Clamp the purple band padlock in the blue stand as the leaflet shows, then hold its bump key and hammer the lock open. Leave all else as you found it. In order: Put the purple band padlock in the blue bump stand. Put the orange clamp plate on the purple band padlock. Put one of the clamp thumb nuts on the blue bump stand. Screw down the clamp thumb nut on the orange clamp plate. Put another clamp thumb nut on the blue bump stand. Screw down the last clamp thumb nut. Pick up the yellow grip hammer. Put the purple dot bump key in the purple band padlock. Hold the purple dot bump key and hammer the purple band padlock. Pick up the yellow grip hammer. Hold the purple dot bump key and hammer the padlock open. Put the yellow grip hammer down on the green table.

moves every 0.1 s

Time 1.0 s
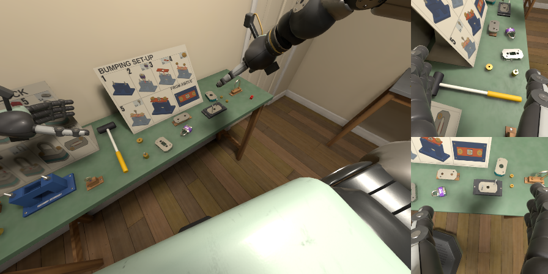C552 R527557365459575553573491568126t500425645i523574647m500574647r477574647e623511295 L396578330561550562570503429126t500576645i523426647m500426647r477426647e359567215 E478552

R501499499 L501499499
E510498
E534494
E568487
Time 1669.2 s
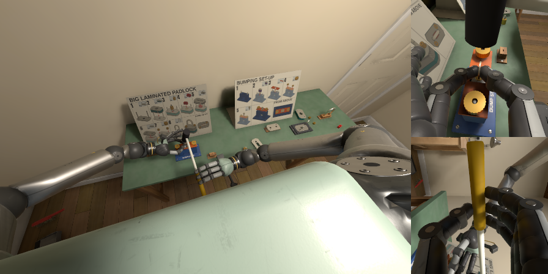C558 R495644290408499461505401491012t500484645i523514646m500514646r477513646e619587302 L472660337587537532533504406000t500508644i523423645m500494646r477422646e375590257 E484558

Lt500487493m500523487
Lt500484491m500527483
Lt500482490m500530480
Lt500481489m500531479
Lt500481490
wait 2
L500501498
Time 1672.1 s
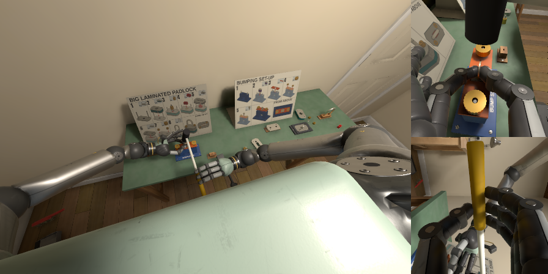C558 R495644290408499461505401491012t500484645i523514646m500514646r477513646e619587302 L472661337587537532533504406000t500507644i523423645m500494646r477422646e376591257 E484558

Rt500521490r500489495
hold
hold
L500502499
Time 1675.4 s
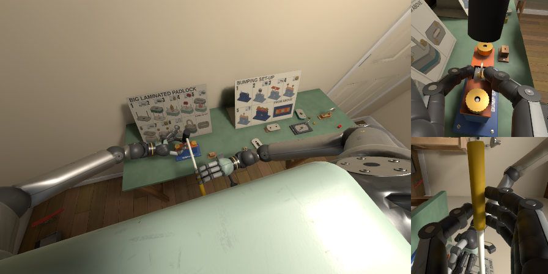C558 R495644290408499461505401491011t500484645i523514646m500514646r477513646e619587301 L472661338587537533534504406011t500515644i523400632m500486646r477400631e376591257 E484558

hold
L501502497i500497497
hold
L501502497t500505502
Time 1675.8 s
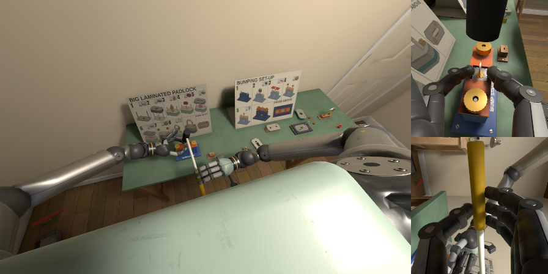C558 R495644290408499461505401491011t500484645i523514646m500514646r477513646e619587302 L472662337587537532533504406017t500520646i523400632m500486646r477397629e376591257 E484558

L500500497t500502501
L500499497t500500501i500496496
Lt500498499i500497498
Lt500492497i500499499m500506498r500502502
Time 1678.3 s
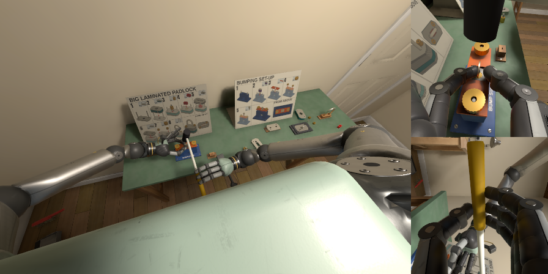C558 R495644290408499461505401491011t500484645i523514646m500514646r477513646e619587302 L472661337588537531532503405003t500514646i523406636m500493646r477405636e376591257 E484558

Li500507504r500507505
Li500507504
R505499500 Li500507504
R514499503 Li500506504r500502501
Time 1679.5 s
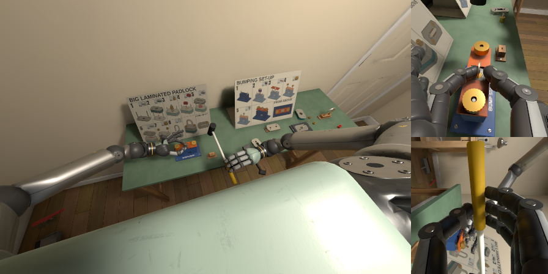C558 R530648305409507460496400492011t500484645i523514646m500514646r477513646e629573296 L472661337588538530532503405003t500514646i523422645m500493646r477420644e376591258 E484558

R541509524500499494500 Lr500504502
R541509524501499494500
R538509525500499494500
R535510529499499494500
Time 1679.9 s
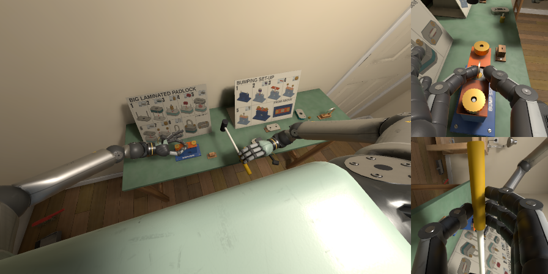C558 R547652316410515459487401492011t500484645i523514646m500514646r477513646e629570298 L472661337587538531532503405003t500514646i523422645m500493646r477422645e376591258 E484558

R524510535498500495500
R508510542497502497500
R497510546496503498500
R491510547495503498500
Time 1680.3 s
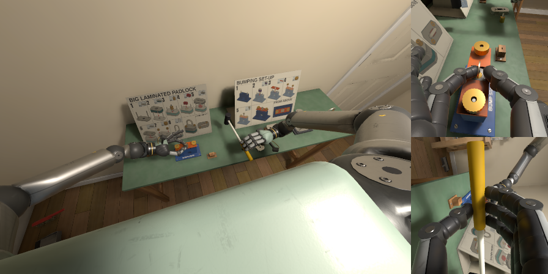C558 R551657335409517461482402499011t500484645i523514646m500514646r477513646e621574307 L472661337588538530532503405003t500514646i523422645m500493646r477423645e376591257 E484558

R490510546495503498500e467518527
R490510547495503497500e463518526 Le499497503
R491513537498502493500e468512522
R490518523503500488500e480502515
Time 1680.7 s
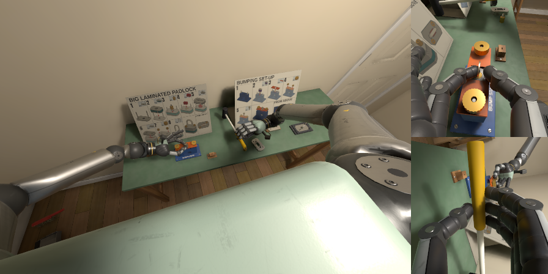C558 R548662353410522463474403505011t500484645i523514646m500514646r477513646e606581318 L472661336588538530532503405003t500514646i523422645m500493646r477423645e376590258 E484558

R491518509507499484500e495491508 Lm500531480
R492515501509499482500
R493512497511499482500
R493511496512499483500
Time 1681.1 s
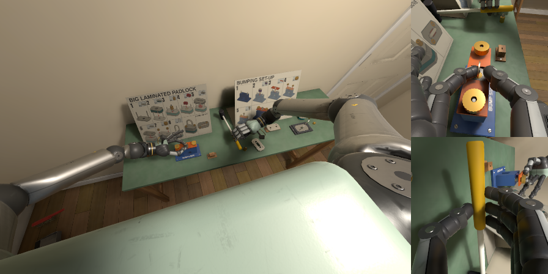C558 R544670354420549466450414492011t500484645i523514646m500514646r477513646e608575320 L472661336588538530532503405003t500514646i523422645m500493646r477423645e376590258 E484558

R493509496511499484500
R493508496511499483500
R492507497511499482500
R492506497510500482500
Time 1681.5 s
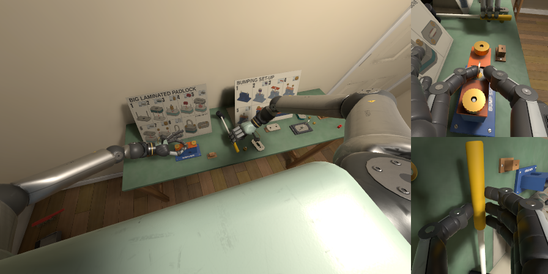C558 R542675353436573475431431479011t500484645i523514646m500514646r477513647e613570318 L472661336588538530532503405003t500514646i523422645m500493646r477423645e376590258 E484558

R492506497509501482500
R492505497509501481500
R491505497507501481500e489493512
R491504497506501481500
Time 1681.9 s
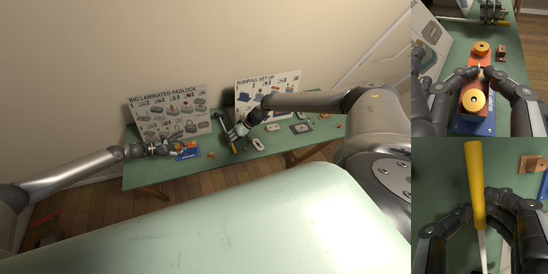C558 R539678352459590485414456473011t500484645i523514646m500514646r477514647e612566320 L472661337588538531532503405003t500514646i523422645m500493646r477423645e376590258 E484558

R492503497506501481500
R493503497505501481500
R493503496504501481500
R493502497504501483500
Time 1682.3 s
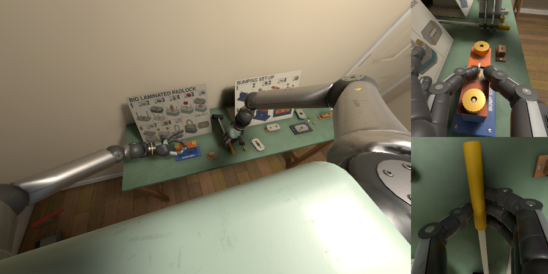C558 R537679352485599492405484472011t500484645i523513646m500514646r477514647e603565327 L472661336588538530532503405003t500514646i523422645m500493646r477423645e376590258 E484558

R494501498503500484500
R496501498502500486500
R496501498502501488500
R496500498501501489500
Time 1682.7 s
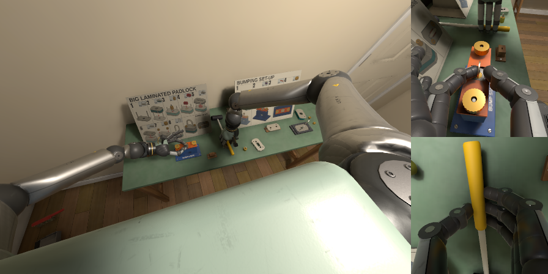C558 R535680351505600496404504473011t500484645i523513646m500514646r477514647e591566333 L472661336588537530532503405003t500514646i523422645m500493646r477423645e376590258 E484558

R498500498501500491500
R498500499501500493500
R499500499500500495500
R499499499
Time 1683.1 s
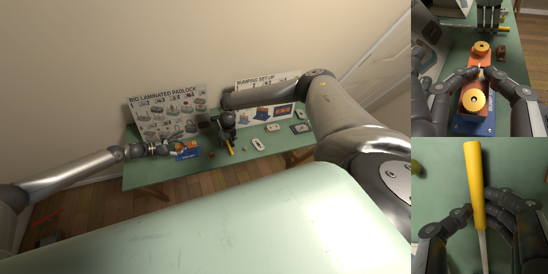C558 R535680351514599496405513473011t500484645i523514646m500514646r477514647e583567336 L472661336588537530532503405003t500514646i523422645m500493646r477423645e376590258 E484558

hold
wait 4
R501500498
hold
hold
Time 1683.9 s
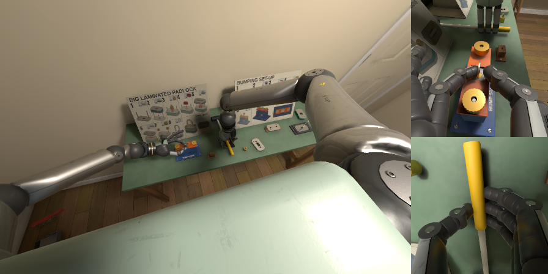C558 R535680351514599496405513473011t500484645i523514646m500514646r477514647e582567336 L472661336588537530532503405003t500514646i523422645m500493646r477423645e376590258 E484558

Ri500489496r500488495
hold
R500500499500501500500
R499501500501503498500
R499502501502504497500
R499502501502503497500
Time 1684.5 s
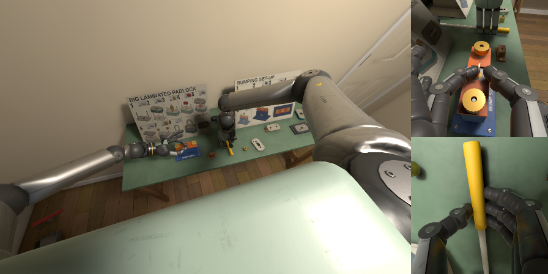C558 R535681352517598498404516477011t500484645i523513646m500514646r477514647e580568336 L472661336588537530532503405003t500514646i523422645m500493646r477423645e376590258 E484558

R500502500501502498500
Re495498502
R501500499501501500500 Lm500529481
hold
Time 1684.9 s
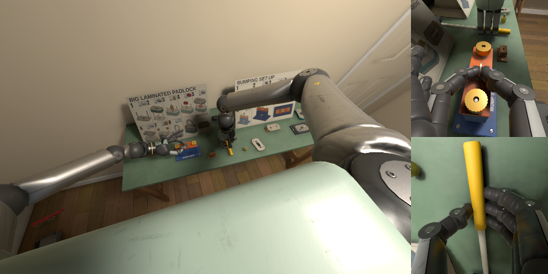C558 R535681352518598499404517478011t500484645i523513646m500514646r477514646e579567337 L472661337587537531532504405000t500508644i523422645m500495645r477423645e376590258 E484558

hold
Rt500511496i500495498m500493498r500494498
Rt500499500i500499500m500499500r500499500
Ri500501500m500501500r500501500
hold
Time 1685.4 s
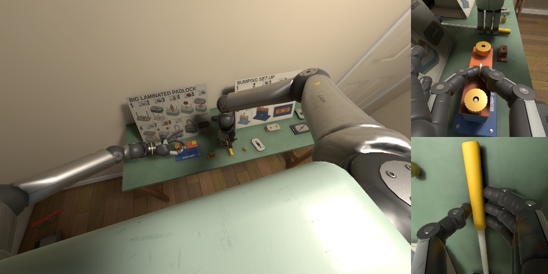C558 R535681352518598499404517479015t500482645i523514647m500515646r477514646e579567337 L472661337587537532533504406000t500508644i523422645m500495645r477423645e376590258 E484558

Rt500500499i500501500m500501500r500502500
Ri500502500m500501500
Rt500496500i500505500m500505500r500506501
Rt500492500i500509500m500508500r500511501
Rt500491500r500513501
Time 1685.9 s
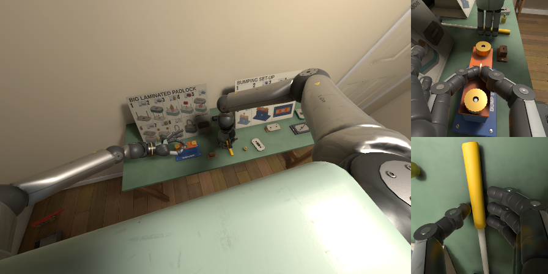C558 R535681351518598499404517479025t500477645i523521647m500520646r477518646e579567337 L472661337587537532533504406000t500508644i523422645m500495645r477423645e376590258 E484558

Rt500495500m500506500r500513501
Rt500499500m500505500r500512501
R499501499
Rm500503501r500509502
Rm500503501
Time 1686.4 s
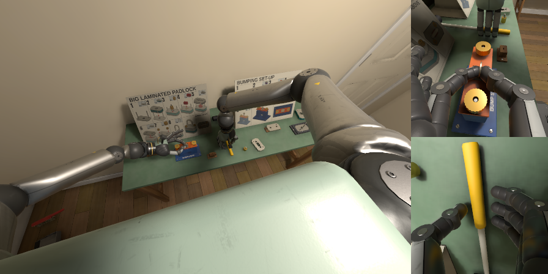C558 R535681352518598499404517479032t500474645i523524647m500524646r477524645e579567337 L472661337587537532533504406000t500508644i523422645m500495645r477423645e376590258 E484558

R499497499r500509503
R500492499
R500491499m500500501r500506502
Rm500498500r500496500
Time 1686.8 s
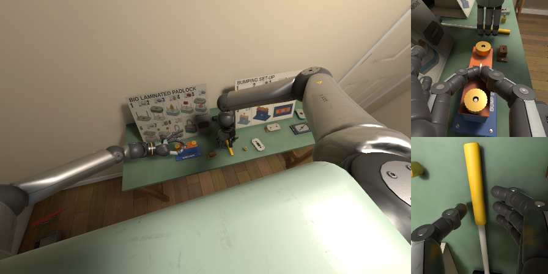C558 R535679351518598499404517479034t500474645i523524647m500526647r477532648e580566336 L472661337587537532533504406000t500508644i523422645m500495645r477423645e376590257 E484558

Rr500493499
Rr500493499
hold
R501499499500499501500t500503500i500498500m500497500r500497500
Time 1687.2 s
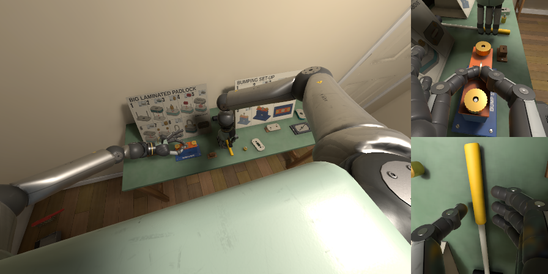C558 R535679351518598499404517479032t500474645i523524647m500524647r477525647e580566337 L472661337587537532533504406000t500508644i523422645m500495645r477423645e376590257 E484558

R501499499501499503500t500502500i500499500m500498500
R502499499502499505500t500506498i500496499m500496499r500496499
R503500499502499507500t500501500i500499500m500499500r500499500
R502501499502498508500t500504499i500498499m500497499r500497499
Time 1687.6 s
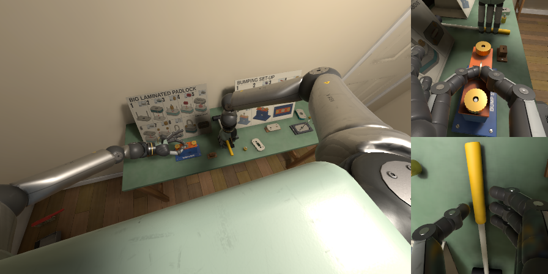C558 R535679351511599501403511477025t500478644i523521646m500521646r477522646e586566335 L472661337587537532533504406000t500508644i523422645m500495645r477423645e376590257 E484558

R502501499502498508500t500499501i500500501m500501500r500499500
R502500499502499507500m500501500
R502500499502499505500
R501503498502499504500 Lt500481490m500530480
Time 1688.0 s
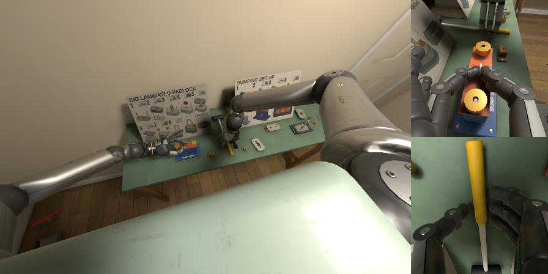C558 R536680352502600504403502475026t500477645i523522647m500521646r477521646e593566332 L472661337587537532533504406000t500508644i523422645m500495645r477423645e376590258 E484558

R500507498
R500506499
R500503500500500501500
hold
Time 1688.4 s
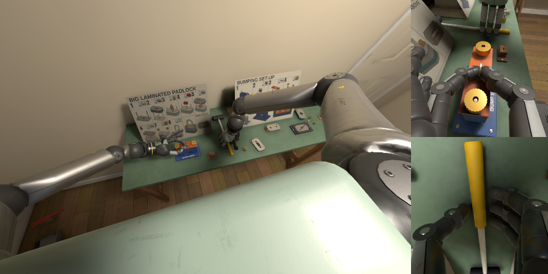C558 R536682351499600504403500475026t500477645i523521647m500522646r477521646e595567331 L472661337587537532533504406000t500508644i523422645m500495645r477423645e376590258 E484558

R501500499i500501500
hold
Rt500503500i500496500m500497500r500497500
Rt500505500i500495500m500496500r500495500
Rt500505500i500495500m500496500
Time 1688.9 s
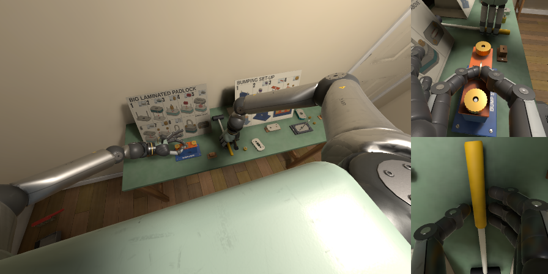C558 R536682352499600504403500475023t500479645i523520647m500520646r477519646e595567331 L472661337587537532533504406000t500508644i523422645m500495645r477423645e376590258 E484558

Rt500505500i500495500m500496500r500495500
Rt500505500i500495500m500496500r500495500
Rt500505500i500495500m500496500r500495500
Rt500499500i500495500m500496500r500501500
Rt500505498i500497499m500498500r500497499
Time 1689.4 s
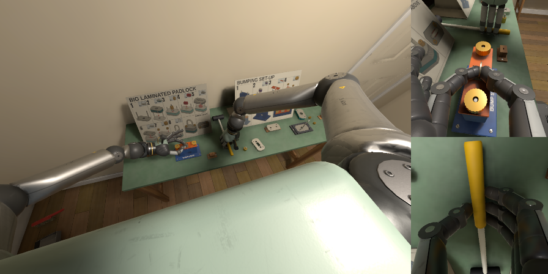C558 R536682352499600504403500475015t500482646i523515647m500515647r477516647e595567331 L472661337587537532533504406000t500508644i523422645m500495645r477423645e376590258 E484558

Rt500514494i500494497m500495498r500492497
Rt500523489i500490495m500491496r500488495
Rt500523488i500489495m500489495r500487495
Ri500488496
Rt500522489
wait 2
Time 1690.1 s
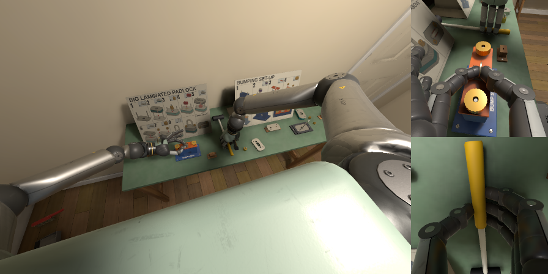C558 R536682351499600504403500475012t500485644i523515646m500515646r477515647e595567330 L472661337587537532533504406000t500508644i523422645m500495645r477423645e376590258 E484558

R500498499499500503500
R500496499498501507500
R502496500498501511500
R504497500498500514500
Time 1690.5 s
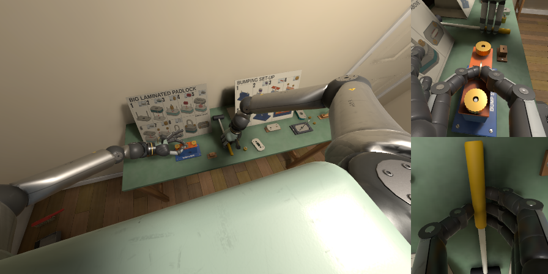C558 R536681351487599501404488476012t500485644i523515646m500515646r477515647e601566328 L472661337587537532533504406000t500508644i523422645m500495645r477423645e376590257 E484558

R506497500497499516500
R506496501497499518500
R506496501497500519500
R506496501496499519500
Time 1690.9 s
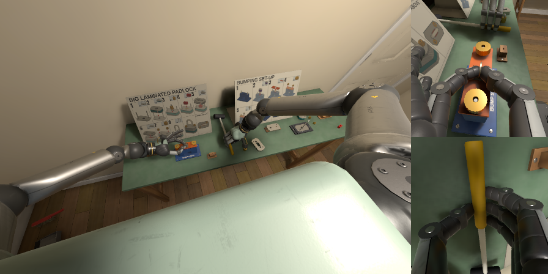C558 R538680352462592496411462476012t500485644i523515646m500515646r477515647e612566319 L472661337587537532533504406000t500508644i523422645m500495645r477423645e376590258 E484558

R506496501496499520500e513500488
R507495501496499520500e510502490
R508495501495499520500
R507495501494500519500
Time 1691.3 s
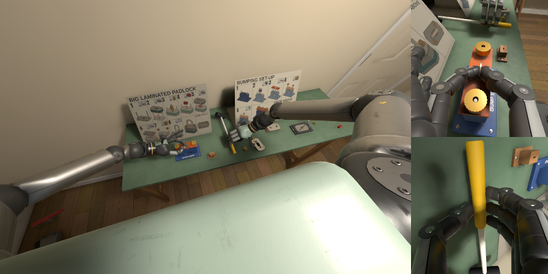C558 R540678353437576489426436479012t500485644i523515647m500515646r477515647e617568314 L472661337587537532533504406000t500508644i523422645m500495645r477423645e376590258 E484558

R507494501493500518500
R506492501492500518500
R506492500492500518500
R506492500492500518500
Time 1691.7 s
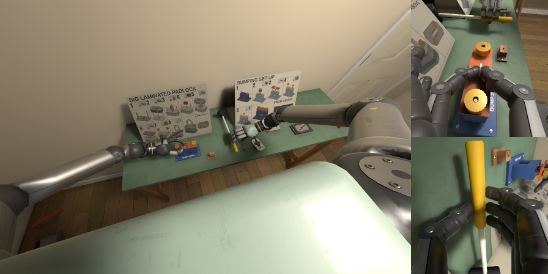C558 R543675353419555481446417488012t500485644i523515647m500515646r477514647e616573313 L472661337587537532533504406000t500508644i523422645m500495645r477423645e376590258 E484558

R506491501491501518500
R506490501490501518500
R505489501489501517500
R504488501489502516500
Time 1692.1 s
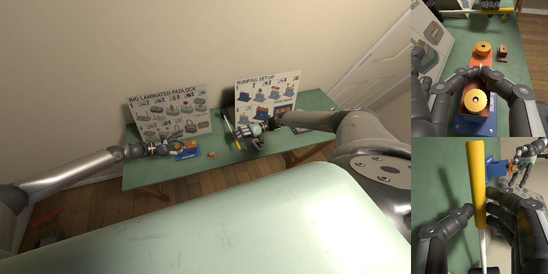C558 R545670355407529476469405503012t500485644i523515647m500515646r477514647e612582313 L472661337587537532533504406000t500508644i523422645m500495645r477423645e376590258 E484558

R505486500490502517500 Lt500482490m500531479
R505483498492502517500
R505478489495501516500
R505474477498500514500t500521490i500486494m500488495
